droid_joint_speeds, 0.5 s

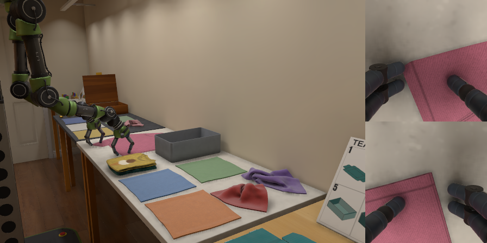R joints -14 -2 75 -26 -39 -140, 485 -154 17, 0 -1 -100, -98 19 -1, 49, tips 0 -33 145, 12 33 146, -12 33 146. L joints -18 -13 85 -28 -39 -137, 411 150 17, 1 0 -100, 99 16 1, 49, tips 0 33 145, 12 -33 146, -12 -33 146. Torso joints 809. Base. Camera -57 -1751 538, 50 84 -21, 86 -51 -3

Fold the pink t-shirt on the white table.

[0.00, 0.01, -0.01, 0.01, 0.00, -0.01, 0.70, 0.000, 0.021, -0.004, 0.000, -0.015, -0.002, 0.000, -0.015, -0.002, 0.01, 0.01, -0.01, 0.01, 0.00, -0.01, 0.73, 0.000, -0.025, -0.003, 0.000, 0.018, -0.002, 0.000, 0.018, -0.002, -0.001, 0.000, 0.000, 0.000]
